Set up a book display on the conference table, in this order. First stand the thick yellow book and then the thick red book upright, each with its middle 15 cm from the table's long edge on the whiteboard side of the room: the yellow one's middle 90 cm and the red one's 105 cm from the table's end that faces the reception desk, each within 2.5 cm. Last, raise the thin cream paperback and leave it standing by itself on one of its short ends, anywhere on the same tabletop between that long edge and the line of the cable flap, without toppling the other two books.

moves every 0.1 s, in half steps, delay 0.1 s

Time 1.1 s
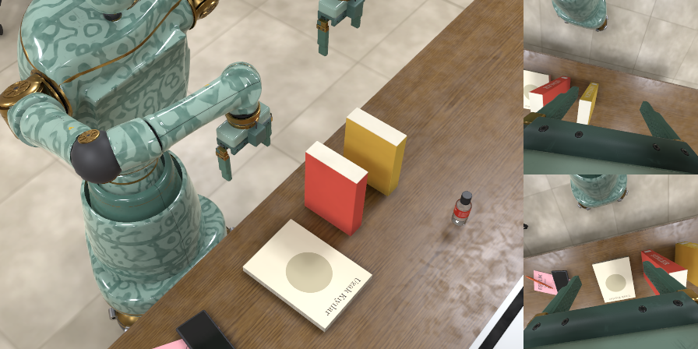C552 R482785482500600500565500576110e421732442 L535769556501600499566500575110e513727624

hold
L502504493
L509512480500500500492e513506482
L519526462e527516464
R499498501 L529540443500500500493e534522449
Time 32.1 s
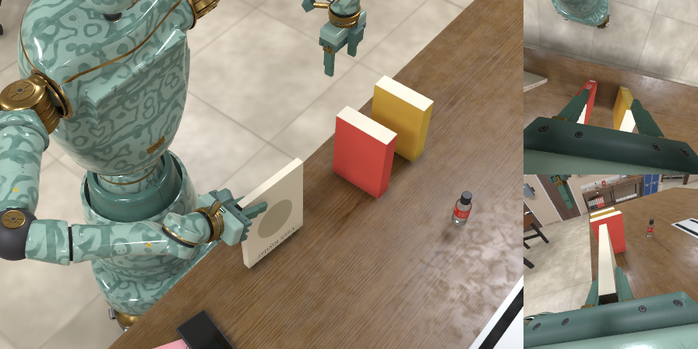C552 R490795462568539562568499427018e382757419 L536782549500600500566500575075e518735619

R499516501
R497514500
R497512500
R499510501
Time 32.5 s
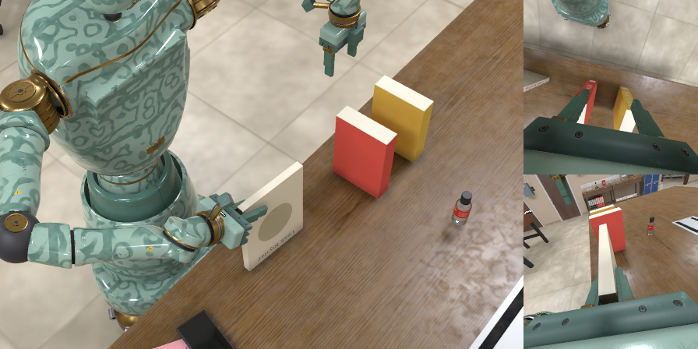C552 R489799462568539562568499427018e382759419 L536782549500600500566500575075e518735619

R500512500
R499512499503500500500
hold
hold
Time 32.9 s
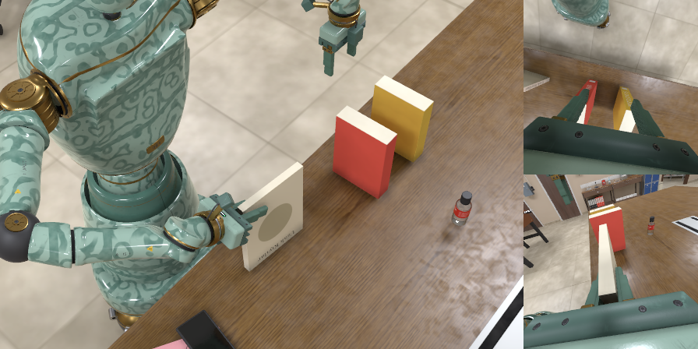C552 R490799462568539562568499427018e383759419 L536782550500600499566500575075e518735619

R499512501500500500540
R499512501501500501540
R500504500501500499524
hold
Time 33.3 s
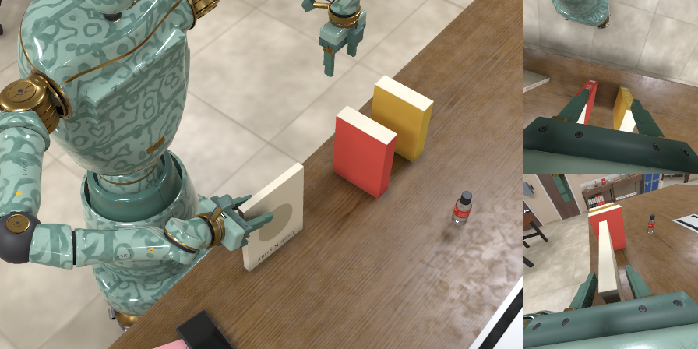C552 R490801462567540562568500427058e383760419 L536782549500600500566500575075e518735619

R496496498
R488492490
R475484479
R457472463
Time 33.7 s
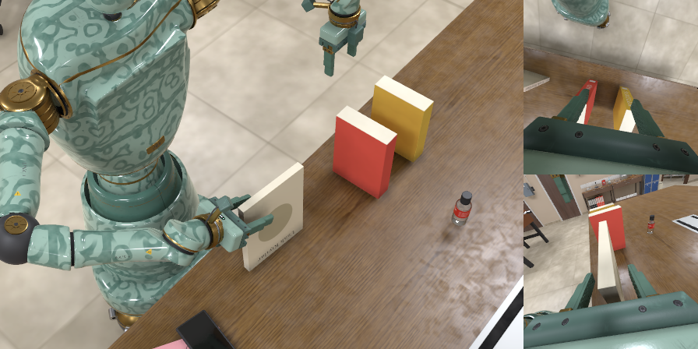C552 R488800461568539562568499427060e379760419 L536782549500600500566500575075e518735619

R445460450
R441454446
R443452449
R456460462
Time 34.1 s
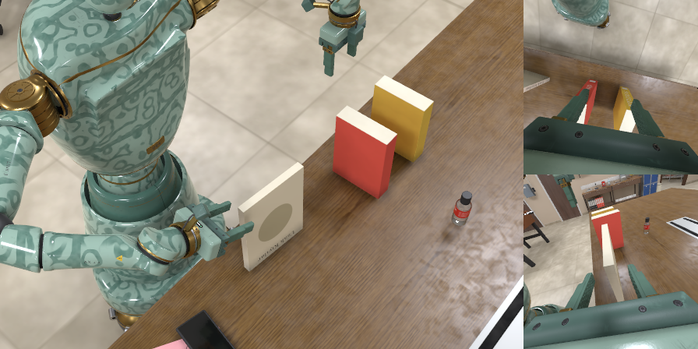C552 R476791450568539562568499426060e366756419 L536782549500600500566500575075e518735619

R472472477
R486484488
hold
hold
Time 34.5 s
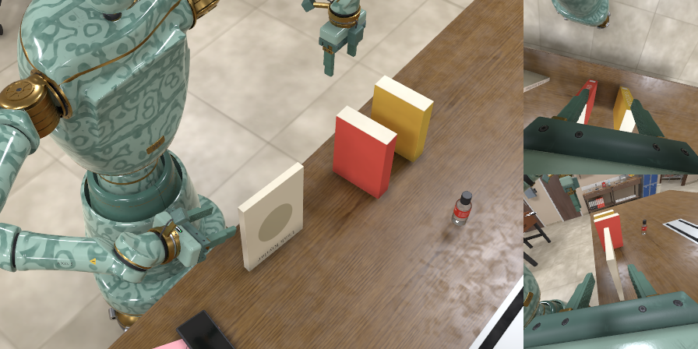C552 R471786445568539562568499426060e362755419 L536782549500600500566500575075e518735619

hold
hold
hold
hold
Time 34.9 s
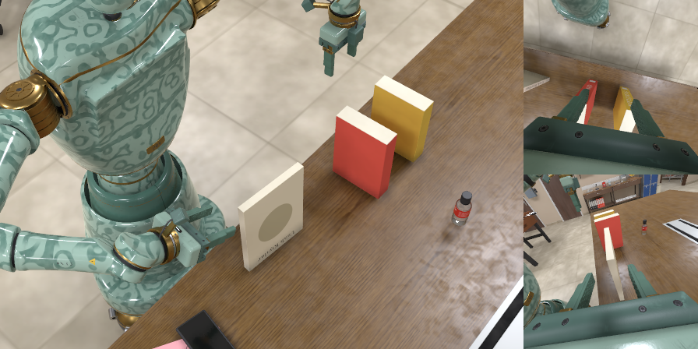C552 R471786445568539562568499427060e362755419 L536782549500600500566500575075e518735619

hold
hold
hold
hold
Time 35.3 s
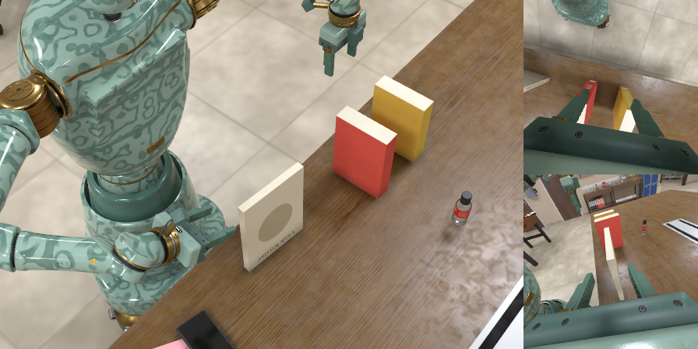C552 R471786445568539562568499427060e362755419 L536782549500600500566500575075e518735619

done
